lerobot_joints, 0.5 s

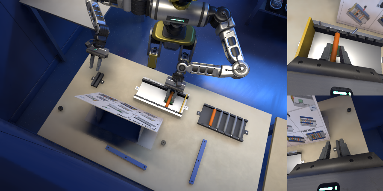R joints 108 103 -109 135 -127 61 51, 403 -403 1002, 70 -13 -70, -18 -98 0, 30. L joints 72 32 -96 120 -153 79 85, 453 48 887, 66 -13 -74, -20 -98 0, 29. Torso joints 406. Base. Camera 927 -18 1979, -39 -7 -92, -21 98 1
{"right_j1.pos": 108.3, "right_j2.pos": 103.2, "right_j3.pos": -108.7, "right_j4.pos": 135.5, "right_j5.pos": -127.2, "right_j6.pos": 60.7, "right_j7.pos": 51.4, "right_grip.pos": 27, "left_j1.pos": 72.1, "left_j2.pos": 31.8, "left_j3.pos": -96.2, "left_j4.pos": 120.4, "left_j5.pos": -153.1, "left_j6.pos": 78.6, "left_j7.pos": 85.4, "left_grip.pos": 26, "t1.pos": 406.0, "forward.pos": 0.0, "left.pos": 0.0, "turn_left.pos": 0.0}

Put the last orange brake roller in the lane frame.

{"right_j1.pos": 108.3, "right_j2.pos": 103.2, "right_j3.pos": -108.7, "right_j4.pos": 135.5, "right_j5.pos": -127.3, "right_j6.pos": 60.8, "right_j7.pos": 51.4, "right_grip.pos": 27, "left_j1.pos": 74.1, "left_j2.pos": 32.8, "left_j3.pos": -94.1, "left_j4.pos": 122.3, "left_j5.pos": -149.9, "left_j6.pos": 80.0, "left_j7.pos": 84.1, "left_grip.pos": 24, "t1.pos": 406.0, "forward.pos": 0.0, "left.pos": 0.0, "turn_left.pos": 0.0}
